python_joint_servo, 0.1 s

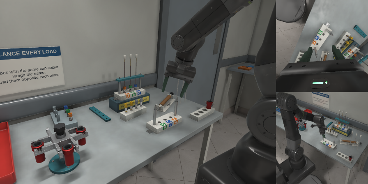R joints -14 14 117 -5 34 62, 425 16 191, 27 2 -96, 67 72 20, 68. Torso joints 456. Camera -81 495 443, 80 -49 -36, -51 -86 3
arm.servo_j([-0.250, 0.243, 2.041, -0.082, 0.589, 1.081])
arm.gripper.move(0.068)
torso.move(0.456)

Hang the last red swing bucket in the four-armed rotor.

arm.servo_j([-0.108, 0.278, 2.025, -0.126, 0.584, 1.093])
